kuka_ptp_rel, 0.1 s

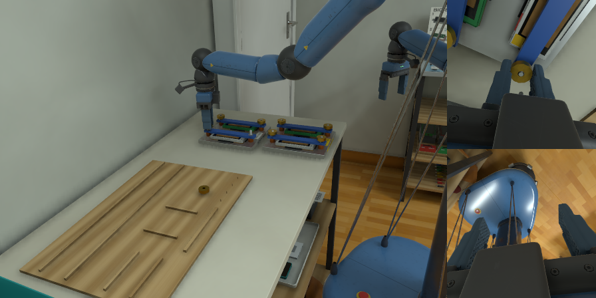R joints 16 -29 137 0 -108 -1, 243 -262 81, 0 0 -100, -26 -97 0, 94. L joints 12 35 59 0 -94 -155, 624 333 61, 0 0 -100, -60 80 0, 28. Torso joints 713. Base. Camera -324 1152 567, 66 -61 -44, -70 -71 -6

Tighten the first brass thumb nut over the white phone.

L: PTP_REL {A1 0.01, A2 -0.01, A3 0.01, A4 0.00, A5 0.00, A6 -1.28}
L: GRIP(43.0)
